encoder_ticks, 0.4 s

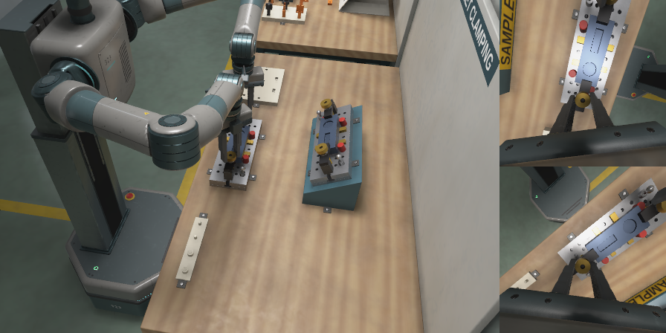R joints 104 30 -108 121 -85 75 135, 496 -107 951, 0 -1 -100, 73 69 -1, 35. L joints 100 32 -104 121 -87 79 -160, 496 108 950, 0 0 -100, -92 -38 0, 34. Torso joints 699. Base. Camera 720 -1077 1936, -11 68 -72, 98 17 1
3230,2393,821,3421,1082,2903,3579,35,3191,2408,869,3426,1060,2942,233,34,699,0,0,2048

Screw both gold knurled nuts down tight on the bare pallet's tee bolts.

3230,2395,821,3420,1084,2903,3581,47,3191,2409,869,3427,1061,2942,228,0,699,0,0,2048
